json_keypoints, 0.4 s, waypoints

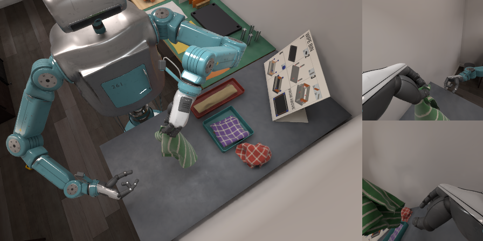R 476 -169 975, -15 98 -14, 99 15 0, 17, tips 15 25 124, 15 69 125, 7 43 75. L 466 25 1224, -20 -42 -88, -87 49 -3, 0, tips 16 -44 122, 20 -57 125, 4 -52 123. Base. Camera 719 -42 1781, -40 19 -90, 52 86 -5
{"right": {"points": [493.7, -286.3, 991.6, 458.1, -171.3, 975.3, 494.3, -166.0, 975.4], "thumb": [15.0, 24.6, 124.4], "index": [15.5, 69.0, 125.4], "middle": [6.7, 43.3, 74.7]}, "left": {"points": [490.2, 75.5, 1329.9, 457.0, 29.7, 1223.6, 474.4, 19.8, 1224.3], "thumb": [16.4, -43.6, 122.2], "index": [20.3, -57.1, 125.4], "middle": [4.3, -51.7, 123.3]}, "base": [0.0, 0.0, 0.000]}

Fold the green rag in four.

{"right": {"points": [493.7, -286.3, 991.6, 458.0, -171.4, 975.3, 494.5, -166.0, 975.4], "thumb": [15.0, 24.1, 124.4], "index": [15.4, 69.3, 125.4], "middle": [6.6, 43.3, 74.8]}, "left": {"points": [490.2, 75.6, 1330.0, 457.1, 29.7, 1223.7, 474.5, 19.9, 1224.3], "thumb": [18.4, -62.1, 113.8], "index": [20.1, -40.5, 118.0], "middle": [4.1, -47.8, 121.3]}, "base": [-0.1, 0.0, 0.000]}
